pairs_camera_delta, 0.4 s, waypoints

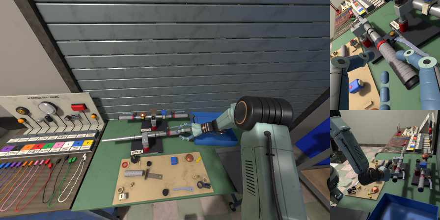R 101 151 754, -88 22 41, 46 23 86, 46, tips 0 -31 146, 27 15 147, -27 15 146. Base. Camera 740, 0 -77 -64

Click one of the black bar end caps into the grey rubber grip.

position x=+41 y=-20 z=+13 rotation rx=-30.8 ry=-1.2 rz=-2.8 grip=+1 thumb thumb_x=+0 thumb_y=+0 thumb_z=+0 index index_x=+0 index_y=+0 index_z=-1 middle middle_x=-1 middle_y=+0 middle_z=+0 | base forward=+0 left=+0 turn_left=+0.0
